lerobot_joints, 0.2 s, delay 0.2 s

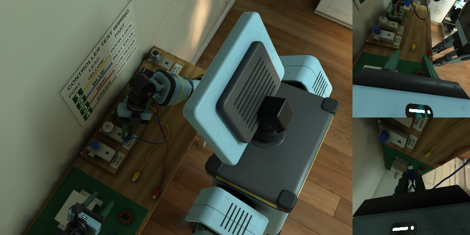R joints 59 -7 -37 90 -126 97 113, 443 127 184, -1 64 -77, -78 -48 -39, 17. L joints 26 53 3 94 -68 99 -73, 394 359 156, 1 -85 -53, -100 -1 0, 56. Torso joints 505. Base. Camera 73 425 1421, 19 -34 -92, -87 -50 1
{"right_j1.pos": 58.9, "right_j2.pos": -7.0, "right_j3.pos": -37.3, "right_j4.pos": 90.0, "right_j5.pos": -125.8, "right_j6.pos": 96.8, "right_j7.pos": 113.0, "right_grip.pos": 15, "left_j1.pos": 25.5, "left_j2.pos": 52.7, "left_j3.pos": 2.8, "left_j4.pos": 93.6, "left_j5.pos": -67.9, "left_j6.pos": 98.7, "left_j7.pos": -72.6, "left_grip.pos": 51, "t1.pos": 505.3, "forward.pos": 0.0, "left.pos": 0.0, "turn_left.pos": 0.0}

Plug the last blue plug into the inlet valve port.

{"right_j1.pos": 60.6, "right_j2.pos": -8.0, "right_j3.pos": -35.8, "right_j4.pos": 76.6, "right_j5.pos": -128.8, "right_j6.pos": 93.6, "right_j7.pos": 135.0, "right_grip.pos": 0, "left_j1.pos": 25.5, "left_j2.pos": 52.6, "left_j3.pos": 2.8, "left_j4.pos": 93.5, "left_j5.pos": -67.9, "left_j6.pos": 98.7, "left_j7.pos": -72.7, "left_grip.pos": 51, "t1.pos": 505.6, "forward.pos": 0.1, "left.pos": -0.1, "turn_left.pos": 0.0}
